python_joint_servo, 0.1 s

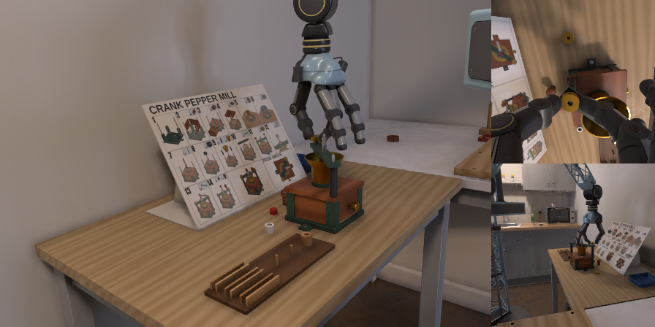R joints 2 55 41 103 -53 43 -149, 654 310 1000, 2 0 -100, -80 -60 -2, 22, tips 0 -27 176, 30 94 176, 0 17 178, -30 95 177. Torso joints 692. Base. Camera -302 478 1212, 96 0 -28, -2 -100 -6
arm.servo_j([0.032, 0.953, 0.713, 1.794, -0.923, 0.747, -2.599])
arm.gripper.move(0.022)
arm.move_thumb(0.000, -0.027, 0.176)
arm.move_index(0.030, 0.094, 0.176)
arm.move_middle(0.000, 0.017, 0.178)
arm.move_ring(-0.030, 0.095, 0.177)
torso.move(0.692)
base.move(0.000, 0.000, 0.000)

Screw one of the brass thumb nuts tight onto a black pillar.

arm.servo_j([0.030, 0.955, 0.709, 1.796, -0.927, 0.741, -2.595])
arm.gripper.move(0.007)
arm.move_thumb(0.000, -0.020, 0.173)
arm.move_middle(0.000, 0.006, 0.174)
